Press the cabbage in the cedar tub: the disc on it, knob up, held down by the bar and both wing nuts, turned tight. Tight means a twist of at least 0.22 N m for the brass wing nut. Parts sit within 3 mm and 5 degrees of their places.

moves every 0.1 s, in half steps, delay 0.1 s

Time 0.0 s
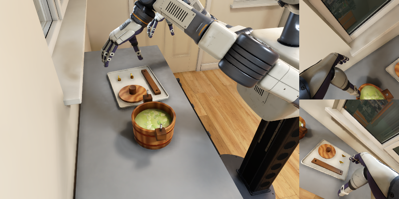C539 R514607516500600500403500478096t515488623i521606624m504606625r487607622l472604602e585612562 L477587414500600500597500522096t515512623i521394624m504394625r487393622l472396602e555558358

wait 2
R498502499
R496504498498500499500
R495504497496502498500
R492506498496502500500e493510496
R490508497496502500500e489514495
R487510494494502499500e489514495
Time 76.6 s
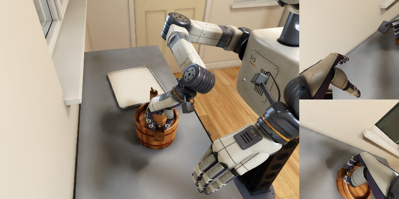C539 R508632379500600500402500521022t516528624i524565625m506565625r490540566l478539560e525577456 L540602315500600500597500522096t515512623i521394624m504394625r487393622l472396602e631590286

hold
Rt511514496
hold
hold
Rt510514496
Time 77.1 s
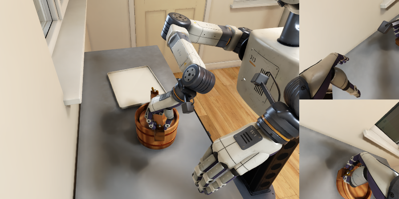C539 R508632379500600500402500521022t516528624i524565625m506565625r490540566l478539560e525577456 L540602315500600500597500522096t515512623i521394624m504394625r487393622l472396602e631590286

hold
Rm500483492
hold
Rt509514496
Rt508514496
hold
Rt507514496
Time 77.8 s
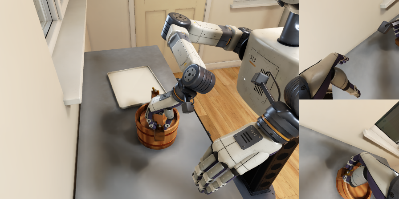C539 R508633379500600500402500522021t517529624i524565625m508564625r490540566l478539560e525577456 L540602316500600500597500522096t515512623i521394624m504394625r487393622l472396602e631590286

hold
Rt506514496m498484493
hold
Rt505514496m497484493
R501498498500504500500
R496498498500514500500t505514497m498484493
R493498501500526500500
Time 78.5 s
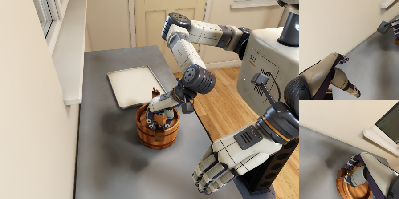C539 R508632379500600500403500523021t516529624i524565625m505565625r490540566l478539560e525577456 L540602315500600500597500522096t515512623i521394624m504394625r487393622l472396602e631590286

R493498501500522500500t506514497
Rt507515496m499485493
hold
Rt509516496
hold
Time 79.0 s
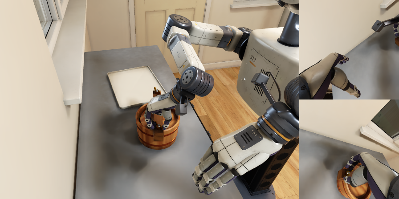C539 R507632378500600500406500533022t513528625i524565625m506564625r490540566l478539560e526578453 L540602315500600500597500522096t515512623i521394624m504394625r487393622l472396602e631590286

hold
Rt509516495m499486493
hold
hold
Rt509515496
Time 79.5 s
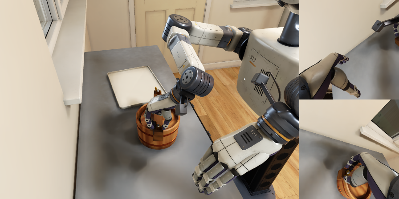C539 R507632379500600500405500533021t514529624i524565625m505565625r490540566l478539560e526578453 L540602315500600500597500522096t515512623i521394624m504394625r487393622l472396602e631590286

R502498501500504500500
Rm500485494
hold
Rt509514496
hold
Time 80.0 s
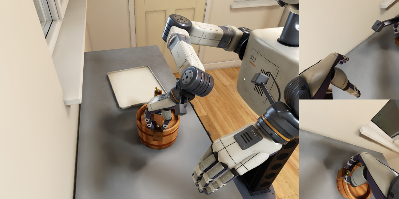C539 R507632379500600500406500533021t515529624i524565625m507565625r490540566l478539560e526578453 L540602315500600500597500522096t515512623i521394624m504394625r487393622l472396602e631590286

hold
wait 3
Rt507513496
Rt507513497m498485493
hold
Rt507512497
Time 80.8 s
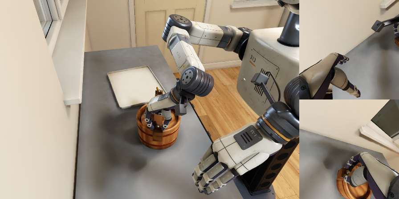C539 R507632379500600500406500533021t515529624i524565625m506565625r490540566l478539560e526578453 L540602315500600500597500522096t515512623i521394624m504394625r487393622l472396602e631590286

Rm499484493
hold
hold
Rt507512497
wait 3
Rt506511497m500485493
hold
hold
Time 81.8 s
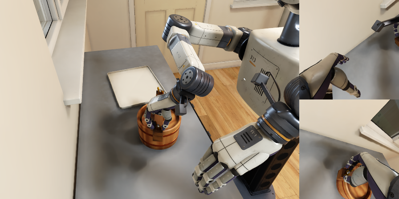C539 R507632379500600500406500533021t515529625i524565625m506565625r490540566l478539560e526578453 L540602315500600500597500522096t515512623i521394624m504394625r487393622l472396602e631590286

R500500500500516500500
R500500500500526500500
R500498500502522501500
hold
R502498501500504500500
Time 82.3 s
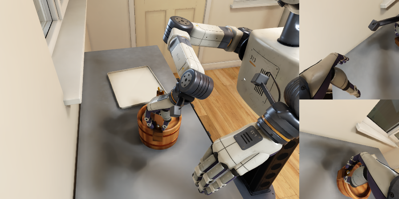C539 R507632379500600500410500545022t513528624i524565625m508565625r490540566l478539560e527578450 L540602315500600500597500522096t515512623i521394624m504394625r487393622l472396602e631590286

hold
Rm498485494
hold
Rt508512497
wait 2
Rt509512497m497485493
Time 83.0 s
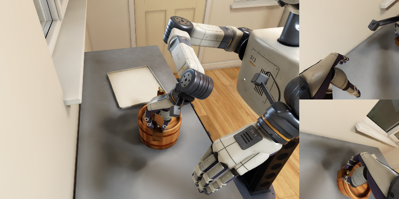C539 R507632379500600500411500545022t513528624i524565625m507565625r490540566l478539560e527579450 L540602315500600500597500522096t515512623i521394624m504394625r487393622l472396602e631590286

hold
hold
hold
hold
Rt510513497
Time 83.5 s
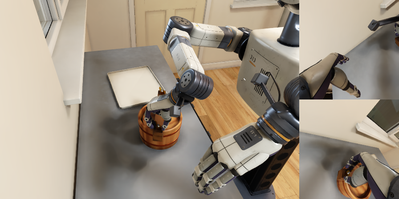C539 R507632378500600500410500544022t513528624i524565625m505565625r490540566l478539560e527579450 L540602315500600500597500522096t515512623i521394624m504394625r487393622l472396602e631590286

hold
Rt511513497
hold
hold
hold
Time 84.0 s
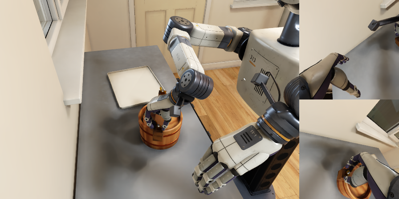C539 R507632379500600500410500544022t513528624i524565625m505565625r490540566l478539560e527579450 L540602315500600500597500522096t515512623i521394624m504394625r487393622l472396602e631590286

Rt511513497m500485494
hold
Rt512513497
Rt511513497
hold
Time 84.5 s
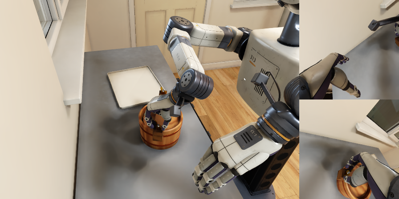C539 R507632379500600500410500544021t514528625i524565625m506565625r490540566l478539560e527579450 L540602316500600500597500522096t515512623i521394624m504394625r487393622l472396602e631590286

hold
hold
hold
hold
Rm500485493
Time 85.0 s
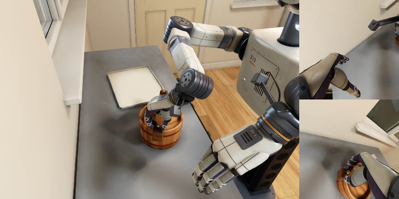C539 R507632379500600500410500545021t515529625i524565625m506565625r490540566l478539560e527579450 L540602315500600500597500522096t515512623i521394624m504394625r487393622l472396602e631590286

hold
hold
hold
Rm497486493
hold
Rt508512496
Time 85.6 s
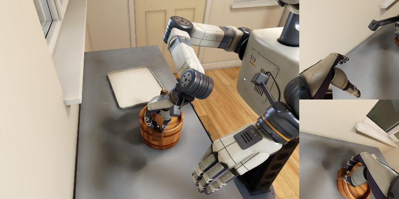C539 R507632379500600500411500545021t516529625i524565625m507565625r490540566l478539560e527579450 L540602315500600500597500522096t515512623i521394624m504394625r487393622l472396602e631590286

hold
Rt507511497
hold
hold
R500498500500514500500m498486494
R497498501500528500500
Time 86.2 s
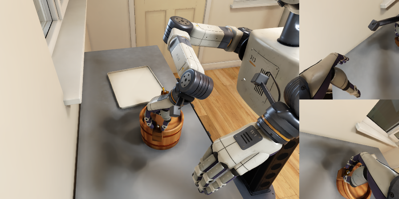C539 R507632379500600500411500545021t516529624i524565625m507565625r490540566l478539560e527579450 L540602315500600500597500522096t515512623i521394624m504394625r487393622l472396602e631590286

R497500501500538500500e511502472
R499500502500540500500t509512497
R501498503502530501500
Rt513513497
Rt515513497
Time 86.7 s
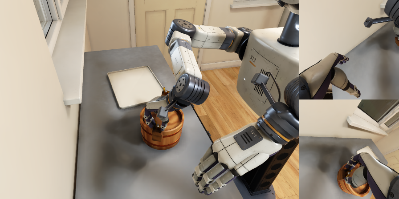C539 R506632379500600500424500565023t509527624i524565625m506565625r490540566l478539560e529579445 L540602315500600500597500522096t515512623i521394624m504394625r487393622l472396602e631590286

Rm499485494
Rt516514497
Rt516514497
R504500500t516514497
Rt517514496m497484493
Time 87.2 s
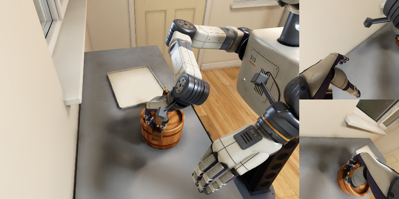C539 R506632379500600500425499566023t510528624i524565625m507566625r490540566l478539560e529580444 L540602315500600500597500522096t515512623i521394624m504394625r487393622l472396602e631590286

Rt517514496
Rt517515496
Rt518515496
hold
Rm499483493
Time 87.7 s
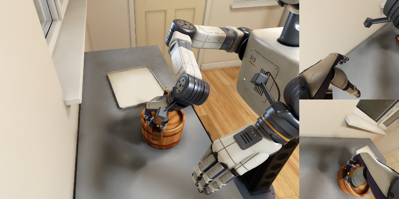C539 R506632379499600501425499566022t511528624i524565625m506566626r490540566l478539560e529580444 L540602315500600500597500522096t515512623i521394624m504394625r487393622l472396602e631590286

Rt519515496
hold
Rt519516496
Rm499483492
hold
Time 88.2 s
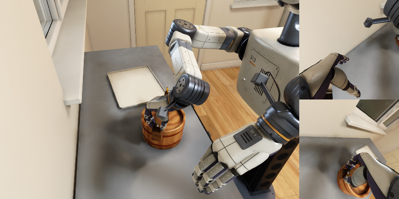C539 R506632379500600501425499566022t512528624i524565625m506566626r490540566l478539560e529579444 L540602316500600500597500522096t515512623i521394624m504394625r487393622l472396602e631590286

Rm498482492
Rt518515495
hold
hold
Rm498481491
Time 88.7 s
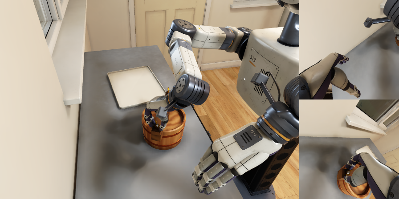C539 R506632379500600501425499566022t513529625i524565625m506566626r490540566l478539560e529579444 L540602316500600500597500522096t515512623i521394624m504394625r487393622l472396602e631590286

hold
Rt518514495
hold
hold
hold
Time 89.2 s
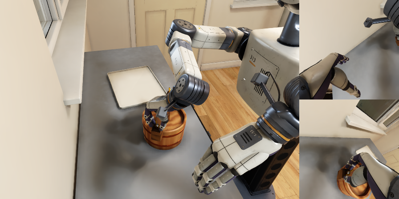C539 R506632379499600501425499566022t513529624i524565625m505566626r490540566l478539560e529579444 L540602316500600500597500522096t515512623i521394624m504394625r487393622l472396602e631590286

Rm500481491
hold
Rm499481491
hold
hold
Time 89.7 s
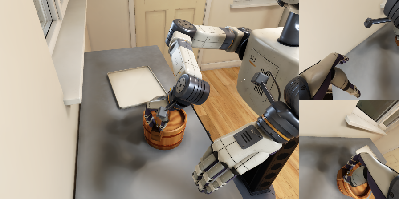C539 R506632379500600501425499566021t515529624i524565625m507566625r490540566l478539560e529580444 L540602316500600500597500522096t515512623i521394624m504394625r487393622l472396602e631590286

Rt516514496m498480491
hold
hold
Rt516514496
hold
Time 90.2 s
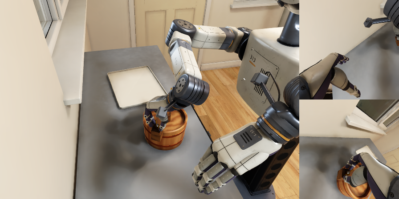C539 R506632379500600501425499566022t515528625i524565625m505565625r490540566l478539560e529580444 L540602316500600500597500522096t515512623i521394624m504394625r487393622l472396602e631590286

Rt515514496
hold
hold
hold
hold
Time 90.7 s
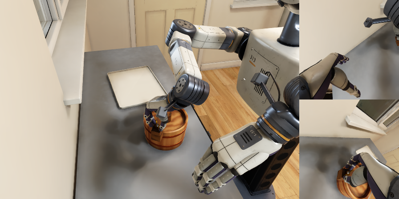C539 R506632379500600501425499566021t515528625i524565625m505565625r490540566l478539560e529580444 L540602316500600500597500522096t515512623i521394624m504394625r487393622l472396602e631590286

hold
Rm500481491
Rt514514496
hold
hold
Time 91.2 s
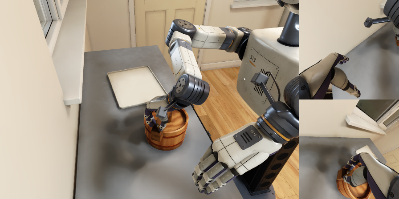C539 R506632379500600501425499566021t516529625i524565625m506564625r490540566l478539560e529580444 L540602316500600500597500522096t515512623i521394624m504394625r487393622l472396602e631590286

hold
Rt512514496
Rm499482491
hold
Rm498483491
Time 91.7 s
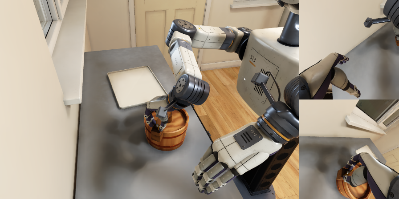C539 R506632379500600501425499567021t517529625i524565625m508564625r490540566l478539560e529580444 L540602316500600500597500522096t515512623i521394624m504394625r487393622l472396602e631590286

Rt510513496
hold
Rt509513496m497483492
Rm497484492
Rt508513496
hold
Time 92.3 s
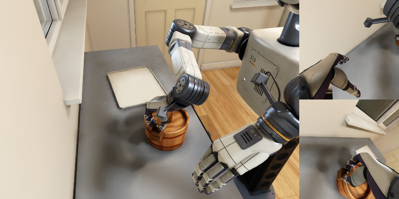C539 R506632379500600501425499567021t517529625i524565625m507564625r490540566l478539560e529580444 L540602315500600500597500522096t515512623i521394624m504394625r487393622l472396602e631590286

hold
hold
hold
Rt508512496
Rm499485492
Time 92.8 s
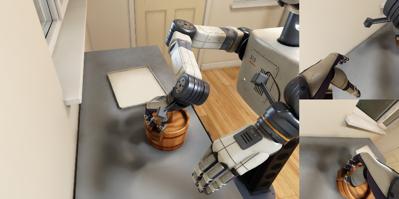C539 R506632379500600501425499567021t516529624i524565625m506564625r490540566l478539560e529580444 L540602315500600500597500522096t515512623i521394624m504394625r487393622l472396602e631590286

Rm499485493
hold
hold
Rt508513497m499486494
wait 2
Rm500487494
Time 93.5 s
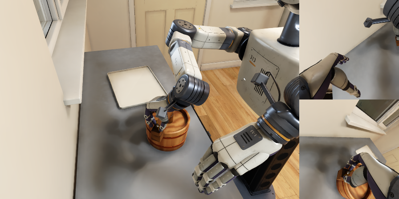C539 R506632379500600501425499567021t516529624i524565625m505564625r490540566l478539560e529580444 L540602315500600500597500522096t515512623i521394624m504394625r487393622l472396602e631590286

hold
Rt507512497
hold
hold
R503498499498492499500
R506498501498476499500t506509498i500502500m499490495
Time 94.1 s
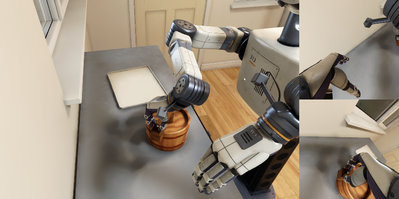C539 R506632379500600500425500566020t516529624i524565625m506564625r490540566l478539560e529580444 L540602315500600500597500522096t515512623i521394624m504394625r487393622l472396602e631590286

R507498504500464500500t505505498i500504500m499493495
R505498503500460500500t503503498i500504500m499494496
R503496504500460500500t501502499m500496497
R500492504500462500500t499500500m500497498
R498488504500472500500t498498500m500499499
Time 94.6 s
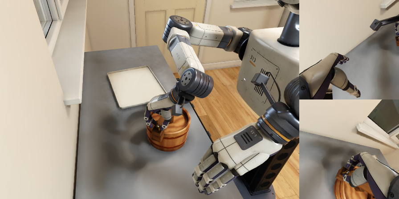C539 R507632379500600500408500538019t520532623i524569625m506562622r490540566l478539560e526578452 L540602315500600500597500522096t515512623i521394624m504394625r487393622l472396602e631590286

R499486502t496494501i500501500m500502501
R498478499t496488501i500506500m500510502e505480503
R498468499m500512503
R504466506m500510502
R507470517500502500500i500501500e505476513
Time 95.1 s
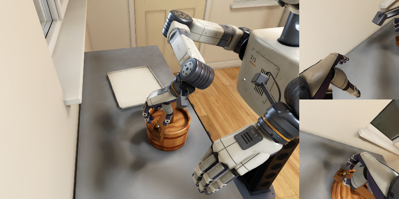C539 R507626380500600500405500530038t516520624i524575625m506572624r490540566l478539560e526575455 L541602315500600500597500522096t515512623i521394624m504394625r487393622l472396602e631590286

R514482536500504500500e505466527
R521494553500506500500e501468543
R529508572500506500500e498474559
R534518584500508500500e500470567
R534524584501508498500e500478563
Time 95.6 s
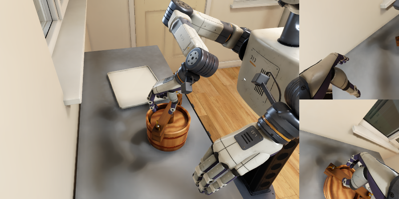C539 R512624393500600500406500534041t515519624i524575625m506575625r490540566l478539560e526567464 L541602315500600500597500522096t515512623i521394624m504394625r487393622l472396602e631590286

R532526576501506498500e498492555
R524524559503504499500e501492543
R515520541e509480527
R509512522e509480513
Re504490504
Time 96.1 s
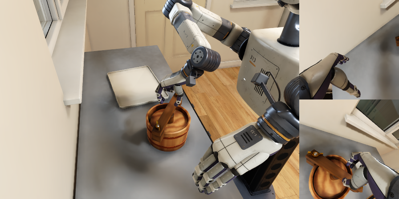C539 R519630409500600500407500538041t515519624i524575625m506575625r490540566l478539560e527563478 L540602316500600500597500522096t515512623i521394624m504394625r487393622l472396602e631590286

hold
hold
hold
hold
R505504498500502500500
R508506497500506500500
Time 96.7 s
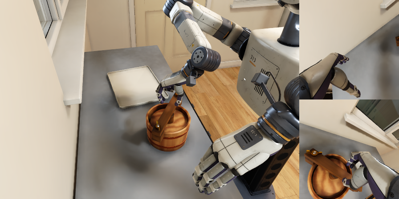C539 R519630409500600501407500538041t515519624i524575625m506575625r490540566l478539560e528561478 L541602315500600500597500522096t515512623i521394624m504394625r487393622l472396602e631590286

R507510495500506500500
R504512496500504500500
R504520497
R502526501t500505500i500495500m500496500
R500524500
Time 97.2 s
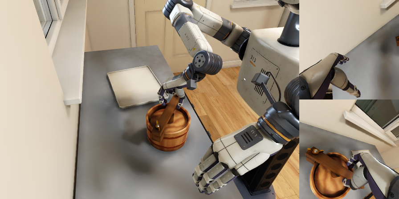C539 R521633408500600501409500541041t515519624i524575625m506575625r490540566l478539560e527563475 L541602315500600500597500522096t515512623i521394624m504394625r487393622l472396602e631590286

R500514500t500505500i500495500m500496500
R500506500t500504500i500495500m500496500
Rt499503500i500501500m500496500
Rt499499500i500499500m501500500
Rt501510497i499493498m500496498r500500498l501500499
Rt502522493i499487497m500490496r500500497l501500497
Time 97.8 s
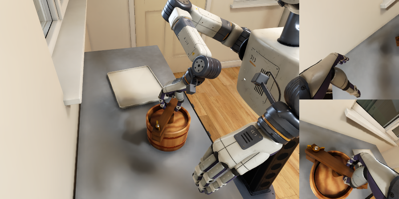C539 R520637408500600501409500541030t515525624i524570626m506570625r490540566l478539560e526565475 L541602315500600500597500522096t515512623i521394624m504394625r487393622l472396602e631590286

Rt503529489i498484495m499485494
Rt503528490m499486495r500500497l501500497
Ri498484495r500500497
R499500502500498500500l500500498
R496500503500496500500m500486495r499500497l500500498
R491500505500492500500
